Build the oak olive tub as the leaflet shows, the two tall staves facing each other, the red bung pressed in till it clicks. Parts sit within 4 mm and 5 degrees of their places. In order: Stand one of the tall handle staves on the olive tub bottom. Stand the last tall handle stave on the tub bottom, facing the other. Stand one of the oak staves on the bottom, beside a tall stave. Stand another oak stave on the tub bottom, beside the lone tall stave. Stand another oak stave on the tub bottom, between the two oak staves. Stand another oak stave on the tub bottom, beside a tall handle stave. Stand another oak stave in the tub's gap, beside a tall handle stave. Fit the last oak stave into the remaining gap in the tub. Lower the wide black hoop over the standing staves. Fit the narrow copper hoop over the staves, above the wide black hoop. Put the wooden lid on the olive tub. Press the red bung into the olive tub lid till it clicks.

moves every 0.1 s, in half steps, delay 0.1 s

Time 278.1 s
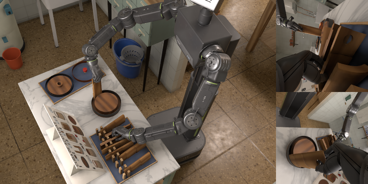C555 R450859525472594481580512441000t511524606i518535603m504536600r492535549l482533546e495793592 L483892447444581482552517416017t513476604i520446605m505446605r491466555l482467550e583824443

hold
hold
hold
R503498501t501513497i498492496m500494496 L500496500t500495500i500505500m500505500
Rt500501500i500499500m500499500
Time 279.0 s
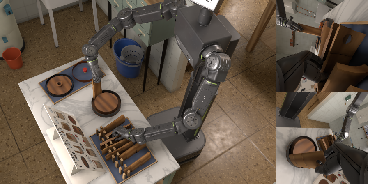C555 R450859525472594481580512441003t511521606i518537603m504537600r492535549l482533546e495793592 L483892448444581482552517416009t513474605i520452606m505453606r491466555l482467550e583824443

Rt501495499i501513501m501512503r500500502l500500501 Lt500498500i500502500m500502499
Rt501492499i501520502m501519504r500499504 L503498501t502477492i498508496m499509495r500500499l500500499
R503496501t501491499i501522502m501522504r500500503 Lt505460478i495517490m499519489r500500497l501500498
R503494501t501496499i501516501m500516502r500500503l500500501 L503494501t508452465i494524485m498524483
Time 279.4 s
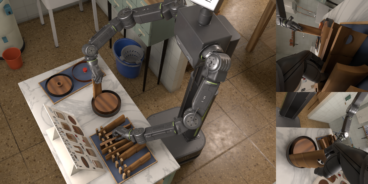C555 R450859525472594481580512441024t512516605i519552605m505552604r492534552l482533546e495793592 L483892448444581482552517416005t513473605i520454605m504455605r491466555l482467550e583824443

R504484502r500500502l500500501 L504484502l501500498
R504468502499500498500t500501500l500500501 L503466501m498525482r500500498l501500498
R507434495498504497500t500501500r500500502l500500501 L501432502i494525485r500500498e514464449
R509408489498512494500m500501500l500500501 L502400499500498500500r500500498l500500498
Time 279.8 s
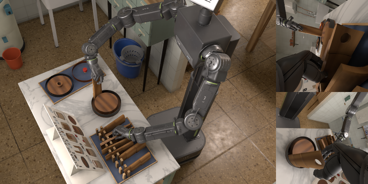C555 R451856525472594481580511440038t512513604i520564605m505564605r492534554l482533548e495792593 L483888448444581482552516416003t513471604i520454605m505455605r492466552l483467547e584823442

R520410469495530486500r500500501l500500501 L507384500509490499500
R532430454493546478500l501500502 L512384499521480498500r500500498l500500498
R538450442489556473500e498488511 L513408498532468497500
R539462440488560472500 L515436497540458499500
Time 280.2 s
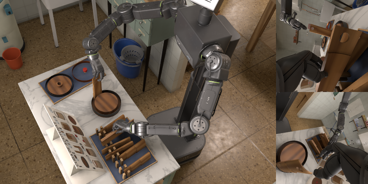C555 R454841519477596483567503426038t512514604i520564605m505565605r492534555l482533549e494787597 L484869447447583483558522422003t514471604i520454605m505455605r492466550l482467545e589813429

R539466440488562472500 L515458497545452498500r500499498l500499499
R540470439488562472500 L516464499548452499500
R540470439488562472500 L516466499549452498500
R542470440488562472500 L518466498549450498500
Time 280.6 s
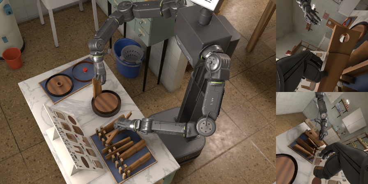C555 R461836507487598484533489406038t512514604i520564605m505565605r492534555l483533550e494785599 L487862447451587492577539449003t514471604i520454605m505455605r492466548l482466544e596812427

R540470441488562472500 L518468495547450497500
R540468441487562470500 L517468493547450497500
R540468441487562470500 L517470493547450497500
R540468439487562470500 L517470493547450497500
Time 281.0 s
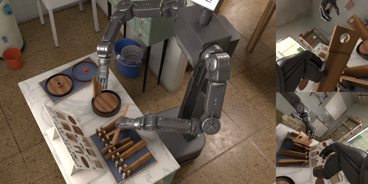C555 R468830497497598480493480402038t512514604i520564605m505565605r492534555l483533550e493783598 L490856446454589504588546487003t514471604i520454605m505455605r492466548l482466544e604822436

R542470440490562471500 L520470494547450497500
R542470440488562472500 L520470494547450497500
R542470440488562472500 L518470495547450497500
R540470441488562472500 L518470495547450497500
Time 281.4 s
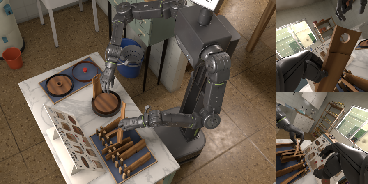C555 R475825485506596473454479414038t512514604i520564605m505565605r492534555l483533550e492783593 L493851445452587515586543528003t514471604i520454605m505455605r492466548l482466544e608832450

R539468440488564472500e507530435 L518472498545454498500
R537470441488564472500 L516474499542458498500t506455467i494525485r500499499l500499499
R539472444489560473500 L511480502532468497500e486512543
R536474449490554475500 L507486503521478498500e489506520
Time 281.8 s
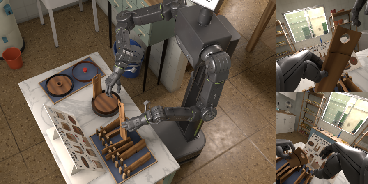C555 R482820474510593464422485439038t512514604i520564605m505565605r492534555l483533550e494789582 L496846444448582524574529560003t514471604i520454605m505455605r492465548l482466543e606837465

R529480461492542481500 L504490502510488500500e495502503
R519486475495528489500
R511492488497514495500
R506496498499506498500 L501496504500500500500
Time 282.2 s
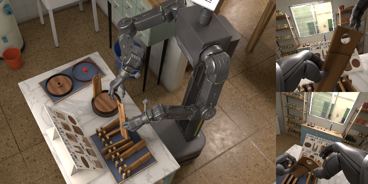C555 R486817467510590457408492461038t512514604i520564605m505565605r492534555l483533550e496792570 L496845444446580526569525568003t513471604i520454605m505455605r492465547l482465543e606838467

hold
R502498503
hold
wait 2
L502500503
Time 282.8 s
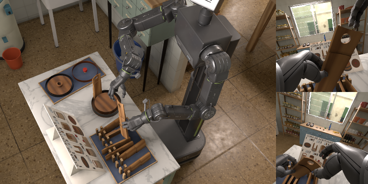C555 R487817467510590457408492462038t512514604i520564605m505565605r492534555l483533550e496792570 L496845444447581526569524568003t513471604i520454605m505455605r492465547l482465543e605838467

R501500504 L501500504
hold
hold
hold
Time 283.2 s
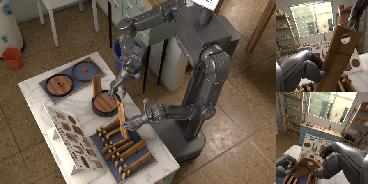C555 R486817467510590457408492462038t512514604i520564605m505565605r492534555l483533550e496793570 L496845444447581526569524568003t513471604i520454605m505455605r492465547l482465543e605838467

hold
R502506496501500497500t500505500i500495500m500495500
R500516490504500495500
R500530483507498493500t500505500i500495500m500495500
R500540478507498493500t500504500i500495500m500495500
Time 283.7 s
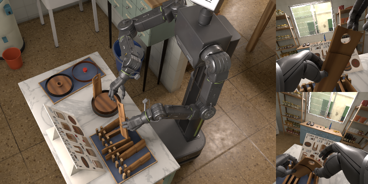C555 R486819466512590458408495461030t513518604i520560605m505561605r492534555l483533550e496793569 L496845444447581526569524568003t513471604i520454605m505455605r492465547l482465543e605838467

R501544477t500504500i500495500m500495500
R505542482503500498500i500495500m500495500
R508532487t500504500i500495500m500495500
R507522493t500504500i500495500m500495500
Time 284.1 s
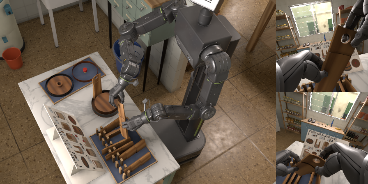C555 R487826462516591461408499460020t513522604i520554605m505555605r492534555l483533550e498795565 L496845444447581526569524568003t513471604i520454605m505455605r492465547l482465543e605838467

R505512497t500504500i500495500m500495500
Rt500504500i500495500m500495500 Lm497525480r500499499
Rt500504500i500495500m500495500
Rt500504500i500495500m500495500
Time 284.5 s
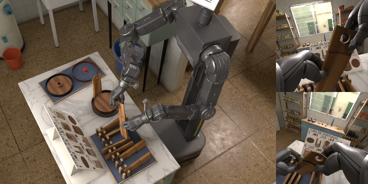C555 R487829461515591462408499460010t513526604i520548605m505549605r492534555l483533550e499797563 L496845444447580526569524568003t513471604i520454605m505455605r492464547l482465543e605838467

Rt500504500i500495500m500495500
Rt500505500i500495500m500495500
Rt500505500
Rt501509497i498494498m500496498
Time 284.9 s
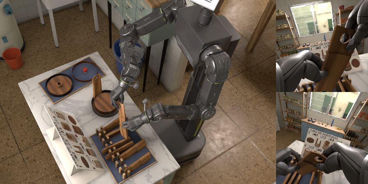C555 R487829461515591461408499461001t513530605i520544606m505544606r492534555l483533550e499797563 L496845444447580526570524568003t513471604i520454605m505455605r492464547l482465543e605838467

Rt504528485i496485492m499487491r500500498l500500498
Rt507542469i493477486m498479484
Rt508544464i494475483m498478482r500500498
Rt508544465i494474483m498478483r500500498l500500498
